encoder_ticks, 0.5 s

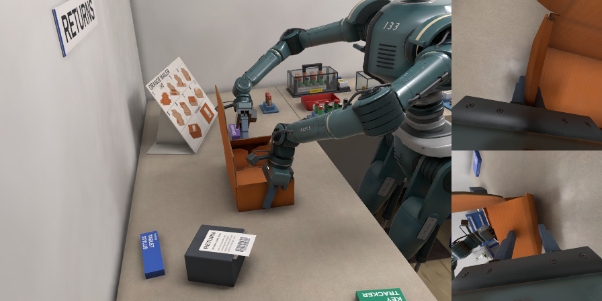R joints 71 47 -96 83 130 -41 9, 514 -125 82, 11 75 -66, 3 -66 -75, 48. L joints 79 38 -110 97 58 -58 74, 499 170 19, 31 0 -95, 1 -100 0, 9. Torso joints 448. Base. Camera 674 1203 681, -6 -90 -43, -99 11 -8
2861,2580,954,2996,3523,1580,2153,48,2950,2477,792,3154,2712,1386,2887,9,448,0,0,2048

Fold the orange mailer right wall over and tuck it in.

2942,2541,877,3052,3409,1635,2324,47,2935,2478,787,3154,2668,1407,2913,7,447,0,0,2048
